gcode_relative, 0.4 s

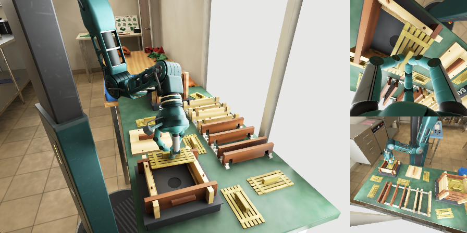R 72 -374 136, -5 6 -100, 44 90 3, 6, tips 0 -19 150, 6 4 147, -6 4 147. Base. Camera -263 -769 562, 58 64 -50, 73 -68 -2

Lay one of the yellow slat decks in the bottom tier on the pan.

G91 G1 X-2.3 Y-2.1 Z-2.2 A0.3 B0.5 C-0.1 S0.0
